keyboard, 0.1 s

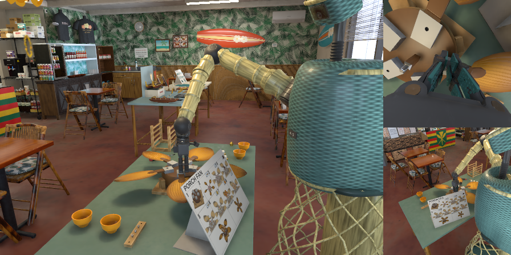R -52 597 1317, 0 100 0, 4 0 -100, 10. Base. Camera 1491, -1 27 96, 100 2 0

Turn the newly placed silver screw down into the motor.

> s1 e1 x10
